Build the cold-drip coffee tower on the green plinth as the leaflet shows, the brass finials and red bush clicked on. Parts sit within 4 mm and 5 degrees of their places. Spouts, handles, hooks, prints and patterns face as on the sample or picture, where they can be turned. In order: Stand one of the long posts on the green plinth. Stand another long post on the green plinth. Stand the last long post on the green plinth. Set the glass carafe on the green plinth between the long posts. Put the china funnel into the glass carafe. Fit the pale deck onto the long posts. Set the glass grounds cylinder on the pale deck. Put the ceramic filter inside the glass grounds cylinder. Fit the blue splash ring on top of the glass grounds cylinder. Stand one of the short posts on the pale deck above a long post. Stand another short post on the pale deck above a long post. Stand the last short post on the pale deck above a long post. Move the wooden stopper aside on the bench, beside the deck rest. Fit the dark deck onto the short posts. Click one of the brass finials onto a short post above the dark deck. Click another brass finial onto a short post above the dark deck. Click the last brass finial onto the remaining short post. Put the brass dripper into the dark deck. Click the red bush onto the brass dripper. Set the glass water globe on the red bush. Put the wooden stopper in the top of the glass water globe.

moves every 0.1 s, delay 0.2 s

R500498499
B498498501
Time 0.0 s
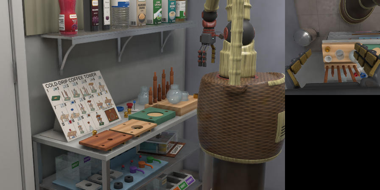C514 R589602834501600500446500416132e596455762

B493493503
B487486506
B480479508
B474472511
R502499499 B469467513
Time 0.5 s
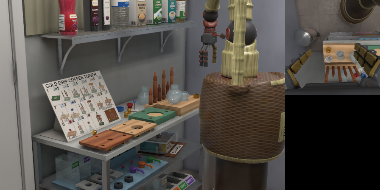C514 R592602835501600500447501415132e600455763

B466464514
B465463515
B465463515
B466464515
B469467513
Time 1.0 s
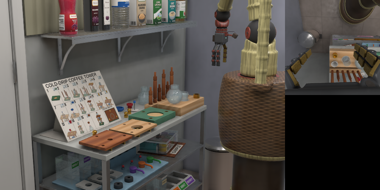C514 R609602840500600500451500413132e619455769

B473471511
B479477509
B485484506
B492492503
hold
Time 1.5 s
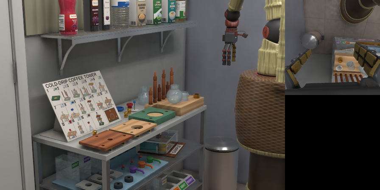C514 R623602845500600500455500411132e636455774

hold
hold
hold
R502498499
R497494498
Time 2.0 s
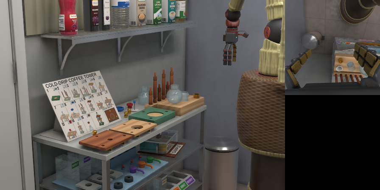C514 R623602845501600500455501411132e639455775

R489491496501500501500
R474493494501500502500
R460498492501501503500
R450503491502501503500
R446505490502502504460
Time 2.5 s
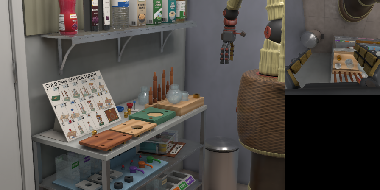C514 R617600844499600501455500411132e637454773

R444506489502502505460
R444506490502501505460
R444506491502501505500
R444506492502501505460
R443506493502502505460
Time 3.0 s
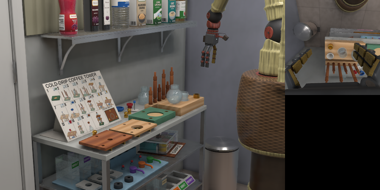C514 R588603840493600505452501412126e626456772

R443506493502502505460
R443505493502501505460
R443505494502501505460
R442505495502502505460
R443506495502502504461
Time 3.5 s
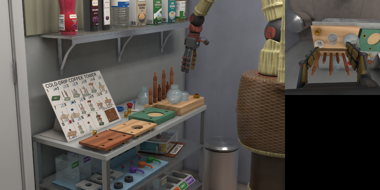C514 R559607836487599508450500414083e613461773

R443507497503502504500
R444507500503502504500
R447508507502502504500
R454508512502502504500
R468507513
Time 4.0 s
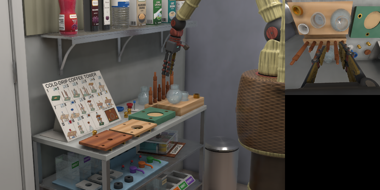C514 R530612836482597513446501416039e598469773

R481504510501501503500
R492500506
hold
hold
hold
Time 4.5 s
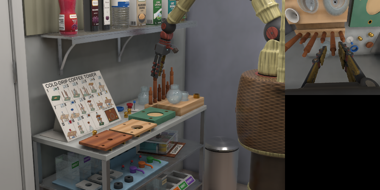C514 R517615840479597514445500417039e590477776

hold
hold
R501497499
hold
R502497499
hold
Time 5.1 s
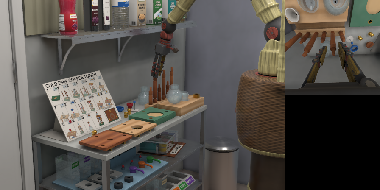C514 R517615840478596514445500417039e590477776

R501498499
hold
R500500499
R498504499
R496512499
R494519500
R494524502
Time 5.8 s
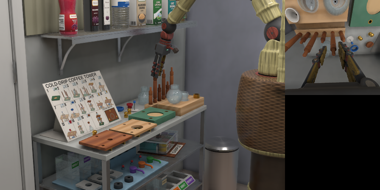C514 R517615840478596514445500417039e590477777

R494525503501501500500
R496521503
R498515501
R499508501500500500474
hold
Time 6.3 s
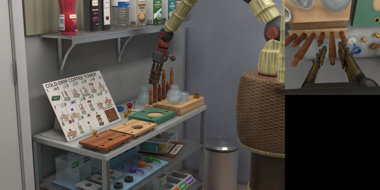C514 R514627842479597515444501417039e585486780

R500500500
hold
hold
hold
hold
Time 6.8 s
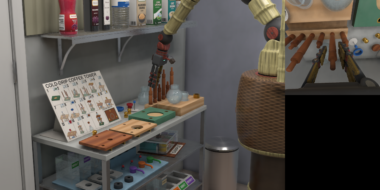C514 R513630842479597515444501417037e584488781

hold
hold
R501492499
R501484498
R501475498
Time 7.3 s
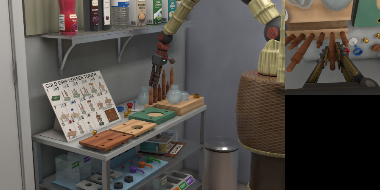C514 R513630842479597515444501417021e584488781

R502472495500500500490
R505474485
R508480472499500499500
R504486458499501499500
R496489449
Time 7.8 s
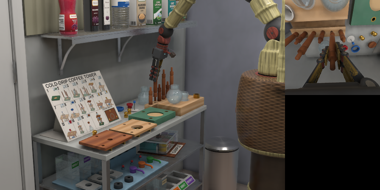C514 R514620840479597515444500417021e587480777

R486494446
R478497447500500500500
R475502449
R475507451500499501500
R475510455
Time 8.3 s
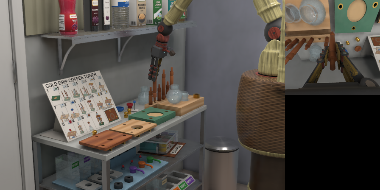C514 R510616816479597515443501418020e586473764

R476510461
R481507473
R489505483
R496501493
hold
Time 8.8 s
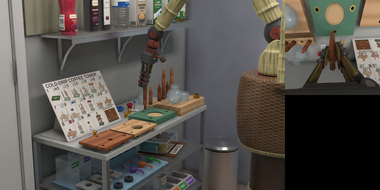C514 R498621795479597515444501417020e578476754

hold
hold
hold
hold
hold
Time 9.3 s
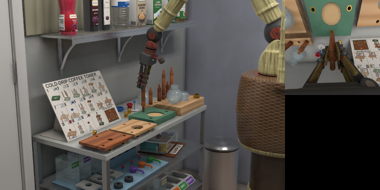C514 R496622793478597515444500417020e577476753

R502498501
hold
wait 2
R501500501
R500502501
R501504501
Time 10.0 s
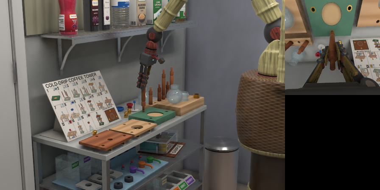C514 R496622793478597515444500417020e577476753

R501505501
R501507500
R501508500
R502508500
R502508500500500500500
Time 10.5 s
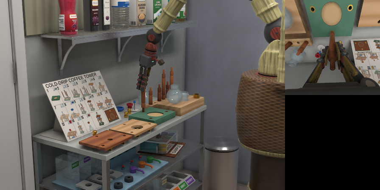C514 R496624793479597515444501417020e576478754

hold
R502508500
R503509500
R503514500
R503520500
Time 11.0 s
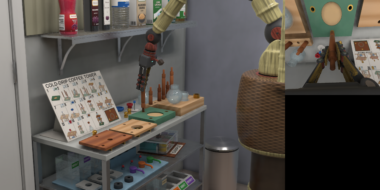C514 R496624794480597515444501417020e575479754

R503525500
R504531499
R506533499
R506532498500500501500
R507526498
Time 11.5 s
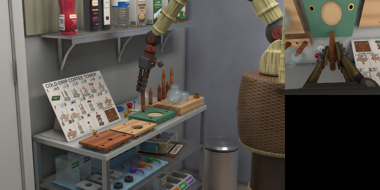C514 R495627794479597515444501417021e573481755

R507520498
R506513498
R505509499
R505508499
R505507499
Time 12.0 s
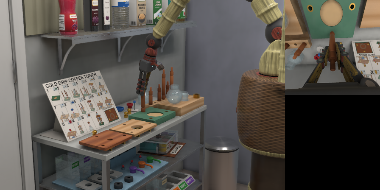C514 R495630794478596515444501417020e572483755

hold
hold
R505503499500500500519
R505500499
R505499499
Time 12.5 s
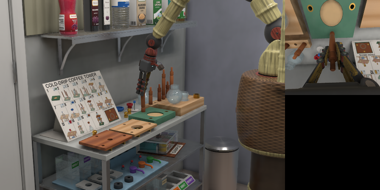C514 R495630794478596515444500417020e573482755

hold
hold
hold
hold
hold
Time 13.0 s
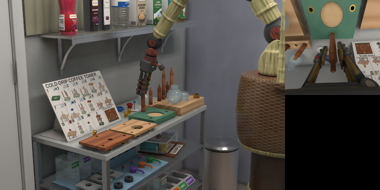C514 R496630793478596515444501417038e574482755

hold
R502492499
R505486497
R512481489
R521481481500499499500
R531481471500498499500
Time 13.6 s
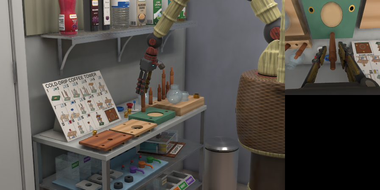C514 R497628793478596515444501417040e575480754

R536482467
R536483472
R529482486499501500500
R519481507499503501500
R512481527500506501500
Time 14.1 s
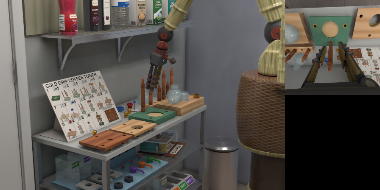C514 R511619780478596515446501416040e586468746

R509484545501508501500
R511488553501510501500
R514493557501511501500
R516496557502512502500
R518500557503512502500
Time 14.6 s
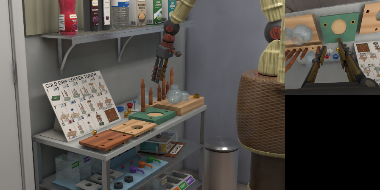C514 R518611794478596518437500422040e593463750

R517502557503512502500
R515504558503511501500
R512505559503511501500
R510506559502511501500
R508506558502511501500
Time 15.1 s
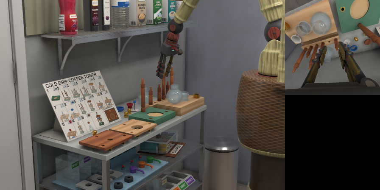C514 R526612823479595525423500437040e596467763

R506505555502511501500
R504503549501510500500
R502501536501507500500
R500499523501504500500
R501499510
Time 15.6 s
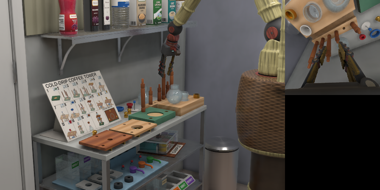C514 R529615851484594530412500452040e594476777

hold
hold
hold
hold
hold
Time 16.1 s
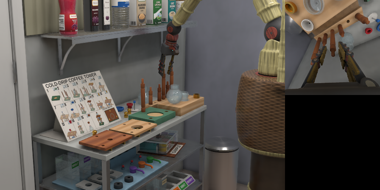C514 R529616858485594531411500455040e594479780

R500499498
R500498497
R500498497
hold
hold
hold
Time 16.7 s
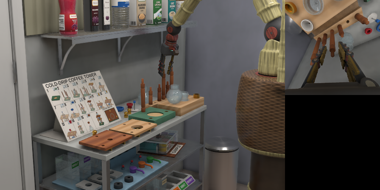C514 R529616857485594531411500455040e594479779

R500502500
R499507502
R498514504
R498519506
R497522507
R497521507
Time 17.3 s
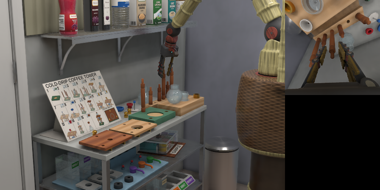C514 R529619859485594531411500455040e593481781

R498516505
R499510502501500500473
R500504500
R500500499
hold
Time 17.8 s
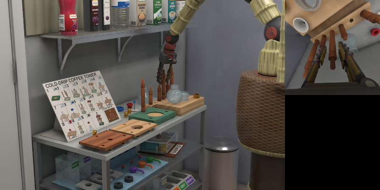C514 R527629862485594531411501455040e589489785

R500499499
hold
R500498499
hold
hold
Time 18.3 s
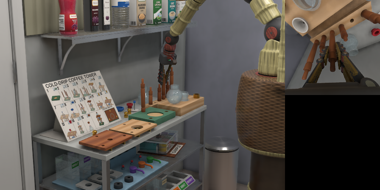C514 R527630862485594531411501455022e589490786

R500491499
R501484499
R501475498
R502472494
R506472483500501500500
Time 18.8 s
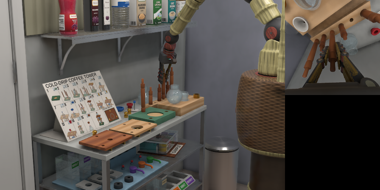C514 R527627862485594531411501455021e590488785

R509476470
R509481456500502500500
R505485447
R496490444500501500500
R487494445
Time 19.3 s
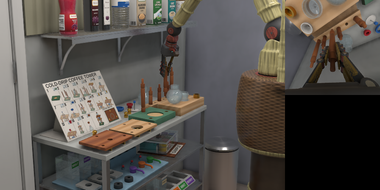C514 R530616852485593532410500457021e594476776

R480497446500501500500
R478499446
R479501446
R482502445
R484503445499499500500
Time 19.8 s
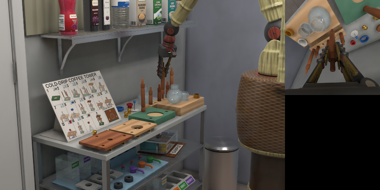C514 R523613824485593533409501458021e593471760

R486504444
R488505445
R488507445499499500500
R487507445
R487508446498499500500
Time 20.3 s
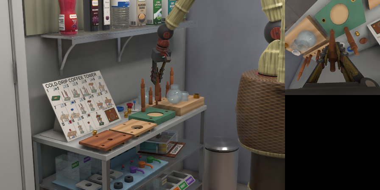C514 R514616796485593533409501458021e589471746

R488508450
R489509455
R492506467499499500500
R496503479
R499500491
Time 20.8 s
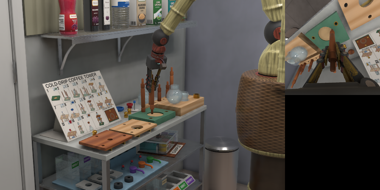C514 R507620769485594532410501456021e584474733

hold
R501498501
hold
hold
hold
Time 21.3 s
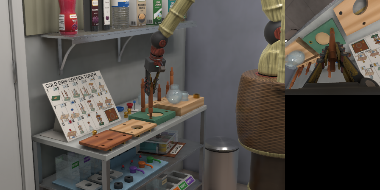C514 R506622763485594531410500456021e583475731

R502498501
Re493497503
R502498502
hold
hold
R502498500
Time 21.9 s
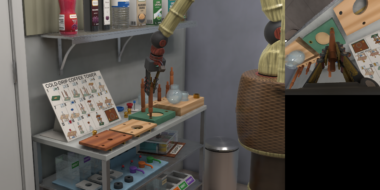C514 R506621764485594531410500456021e582474731

R502499500
R502500500
R501503500
R501504500
R501506500
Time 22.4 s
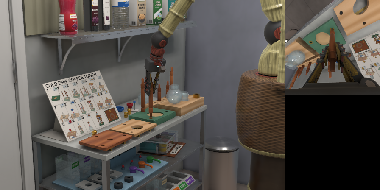C514 R506622764485594531410500456021e582475731

R501508500
R502508500
R502509500
R502509501
hold
